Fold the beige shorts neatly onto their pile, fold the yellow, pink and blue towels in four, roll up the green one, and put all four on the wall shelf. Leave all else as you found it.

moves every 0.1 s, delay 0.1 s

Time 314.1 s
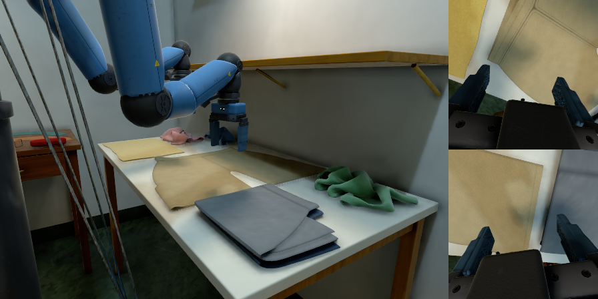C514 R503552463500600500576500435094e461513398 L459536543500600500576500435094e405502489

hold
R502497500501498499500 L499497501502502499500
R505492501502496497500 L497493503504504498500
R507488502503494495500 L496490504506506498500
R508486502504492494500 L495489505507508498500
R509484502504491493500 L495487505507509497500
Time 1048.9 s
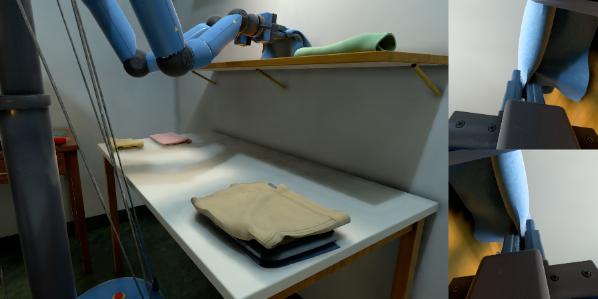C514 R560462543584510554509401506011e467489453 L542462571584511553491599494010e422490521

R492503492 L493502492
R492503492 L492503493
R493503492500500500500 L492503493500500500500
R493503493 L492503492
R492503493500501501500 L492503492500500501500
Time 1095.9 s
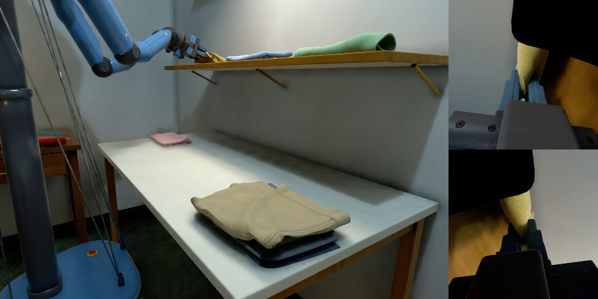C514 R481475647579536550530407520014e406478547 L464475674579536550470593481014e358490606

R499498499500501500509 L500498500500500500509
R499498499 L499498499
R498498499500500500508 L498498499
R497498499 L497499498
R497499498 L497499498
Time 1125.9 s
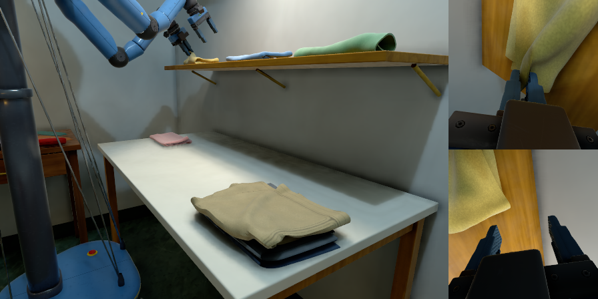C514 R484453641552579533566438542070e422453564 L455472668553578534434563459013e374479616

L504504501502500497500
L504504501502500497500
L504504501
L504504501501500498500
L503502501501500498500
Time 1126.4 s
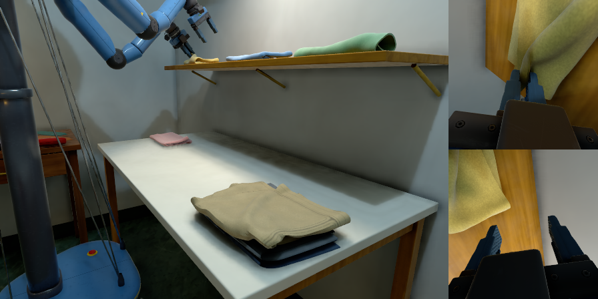C514 R484453641552579533566438542070e422453564 L457474669556574536437567461013e372481615

hold
hold
hold
L497496499
L495493498501500499500
L494493497
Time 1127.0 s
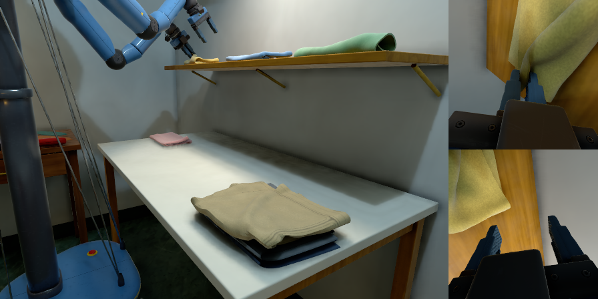C514 R484453641552579533566438542070e422453564 L458474669558573537438568461013e371481614

L494493497
L495493497
L496493497500500499500
L496494498
L496495498501500499500
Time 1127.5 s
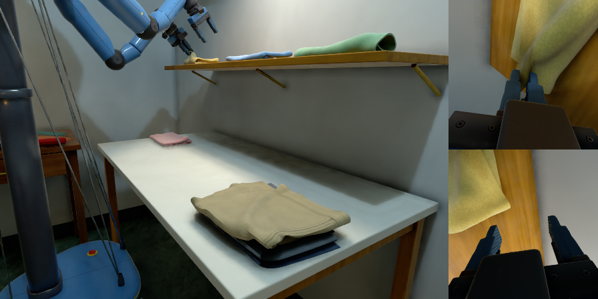C514 R484453641552579533566438542070e422453564 L455470668559572537439570462013e370482614

L496495498
L496496498501500499500
hold
hold
hold
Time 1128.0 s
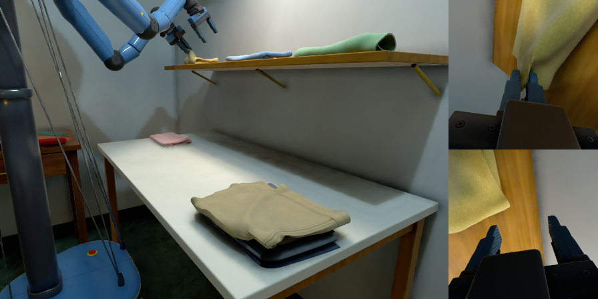C514 R484453641552579533566438542070e422453564 L453468667560570538440571463013e369483613

L501499500500500500511
L501498500499500500522
L501498500
L501498501500499500532
L500497500
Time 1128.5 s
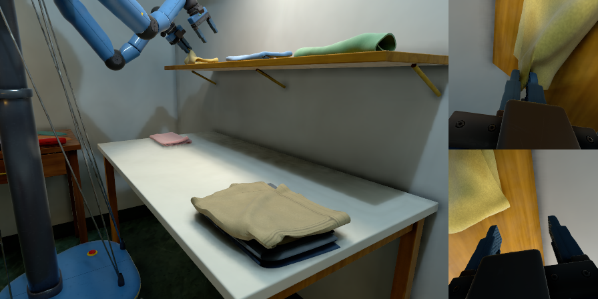C514 R484453641552579533566438542070e422453564 L453468667560571538440571462017e370482614

L500496499499500501530
L500495500
L499494500499500501510
L497493500499500501500
L496492500499500501509
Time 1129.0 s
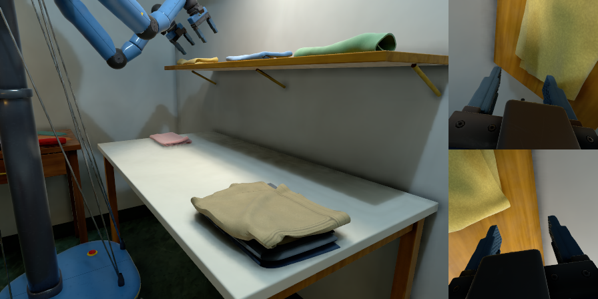C514 R484453641552579533566438542070e422453564 L453465667559572537439569461063e372481615

L494490500499500501500
L492489500500500502508
L490487500500500502500
L490488500499500501500
L494492501
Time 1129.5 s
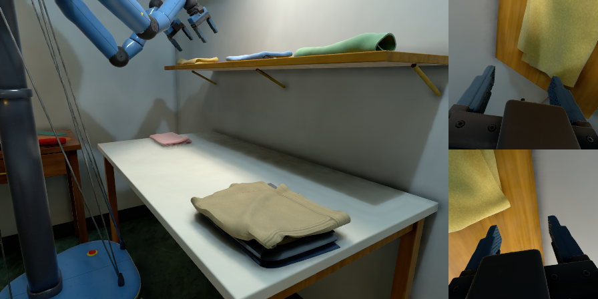C514 R484453641552579533566438542070e422453564 L449460667557574536438567460080e374478617

hold
hold
L500500499
hold
L500501500498497500500
L501502502495495499496
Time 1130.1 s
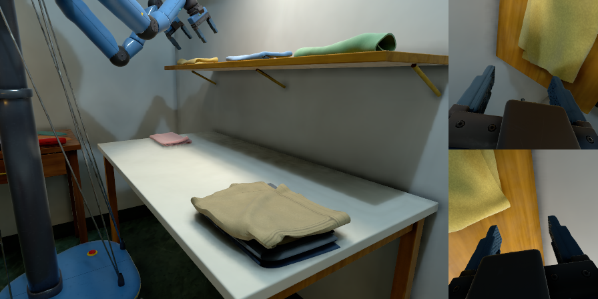C514 R484453641552579533566438542070e422453564 L448458667556574536438567459080e374477618

L502502503493494499500
L502502503492493499493
L502503503492492498500
L502503503492491498497
L502503503491491498500
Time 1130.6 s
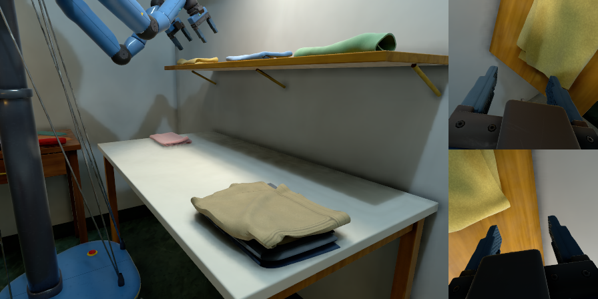C514 R484453641552579533566438542070e422453564 L450460669554578533446561442070e376476620

L502503503491491498497
L502504503490490499500
L502504503489489498496
L503505503489489498500
L503505503489489498496
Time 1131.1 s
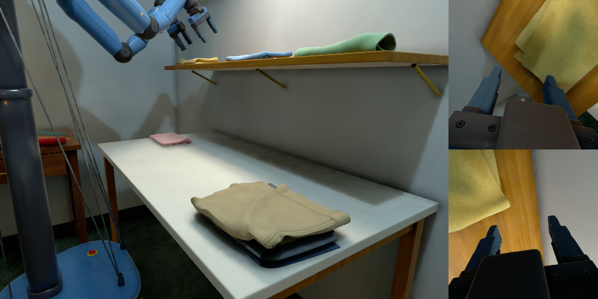C514 R484453641552579533566438542070e422453564 L451462671551582527461550423063e377473623

L503505503489489498500
L502505503488489498496
L502505503488488498500
L502505503488488498500
L502505503488487499500
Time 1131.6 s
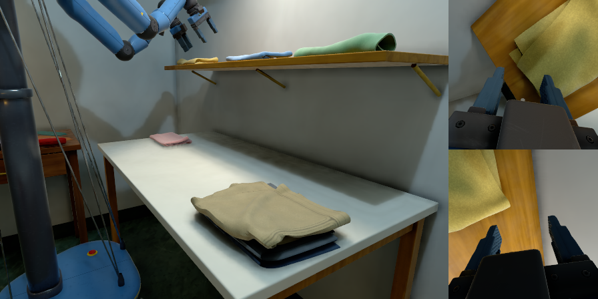C514 R484453641552579533566438542070e422453564 L453466673548585519481532407055e378471625

L502506503488486501496
L502506503489486502500
L502506503489486502497
L502506503489486502500
L501506502489487502500
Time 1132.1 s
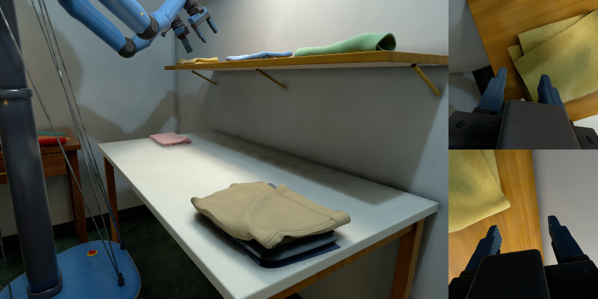C514 R484453641552579533566438542070e422453564 L454469674542590512507510401048e380467628

L501506502490487501500
L501505502490487501496
L501505502490488502500
L501505502491489502500
L502505501491489501500
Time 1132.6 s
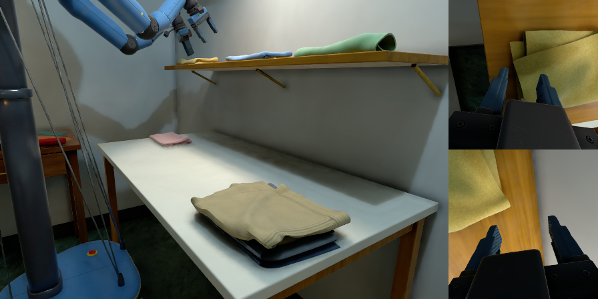C514 R484453641552579533566438542070e422453564 L455472676537593504531492405044e382463631

L501505501492490501497
L501505501493491501500
L501504501493491501500
L501503501493492501500
L500503501494493501500
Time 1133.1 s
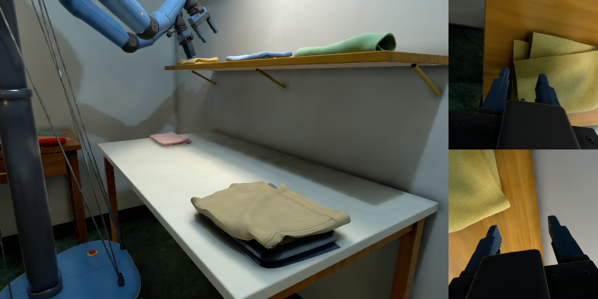C514 R484453641552579533566438542070e422453564 L456475676535594496548479415041e383461634

L500502500
hold
hold
L500502498499500501500
L500504497498501503500
L500505497498501504500
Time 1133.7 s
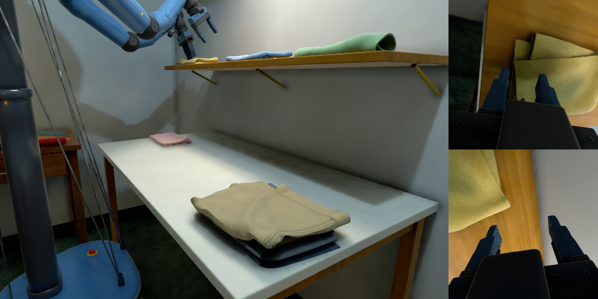C514 R484453641552579533566438542070e422453564 L456476677534594494552476418041e383459634

L500505498498501504497
L499505497498501504500
L499505497498501504500
L499505498498501504500
L500504498498501504500
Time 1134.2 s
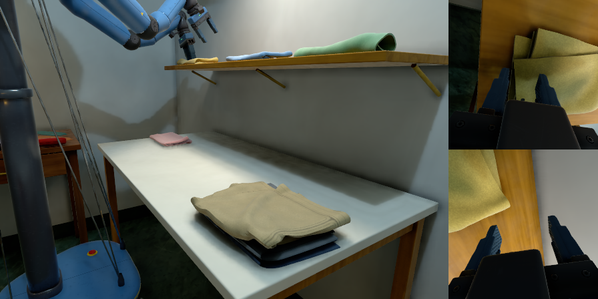C514 R484453641552579533566438542070e422453564 L456480675526596489552476418041e385457635

L500505498499501504500
L500506499499501503500
L500507500499501503500
L499506500
L500505500500500502500
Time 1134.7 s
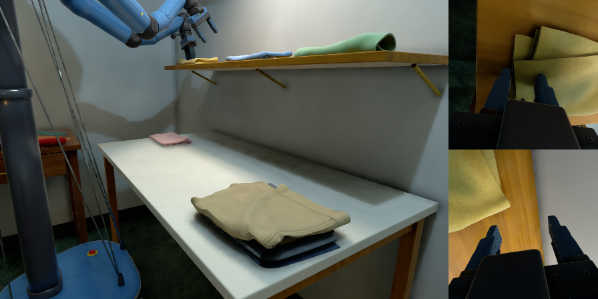C514 R484453641552579533566438542070e422453564 L456483675519597486552478418038e387454635

L500504500500500502500
hold
L499501499499500501496
L500501499499500500500
L500501499498500499495
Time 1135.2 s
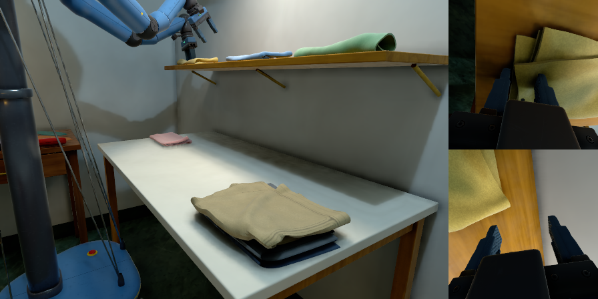C514 R484453641552579533566438542070e422453564 L456484674516598485553479418038e387453635

L500501499498500499500
L501500499497500499495
L501500498497500498500
L501501498498500498495
L501501498500500500500
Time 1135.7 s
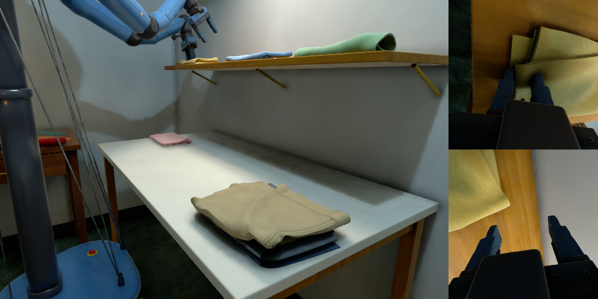C514 R484453641552579533566438542070e422453564 L456484674519596481552474419028e387453636

L501501499503500502497
L501500498505501503500
L501499498506500504496
L501499498506500504500
L501499498506500504496
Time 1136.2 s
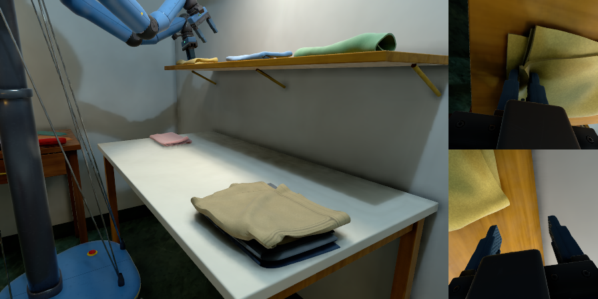C514 R484453641552579533566438542070e422453564 L456484673516598486553479417016e388453634

L502500497505500503500
L502500498503500502496
L501500498502500501500
L501500498501500501497
L502501497501500501500
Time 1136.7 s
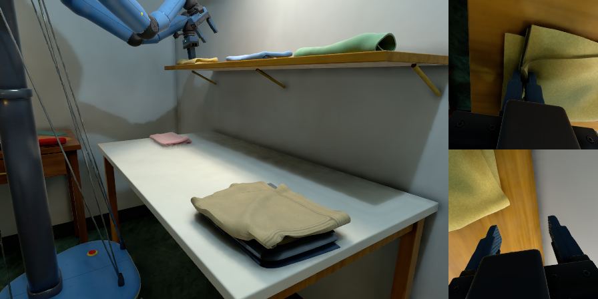C514 R484453641552579533566438542070e422453564 L457483672512599493553488416009e390453632

hold
hold
hold
L500501499500500500497
L500501499500500500504
